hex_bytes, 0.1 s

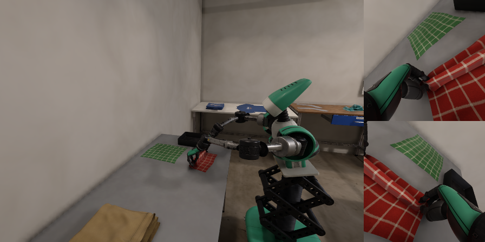R 186 645 1329, 6 100 -3, -91 7 41, 0, tips 16 47 122, 27 55 126, 4 53 125, -12 49 122, -27 50 109. L 77 646 1125, 6 100 -3, 90 -6 -42, 0, tips 17 -49 121, 29 -55 126, 3 -52 125, -12 -47 122, -28 -50 109. Base. Camera 681, 0 29 96, 100 1 0

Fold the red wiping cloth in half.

8018048297B280580DFFF8008008008008008008008008008008008008008008007FF7FA8278507F97FFFFF800800800800800800800800800800800800800800800800800800
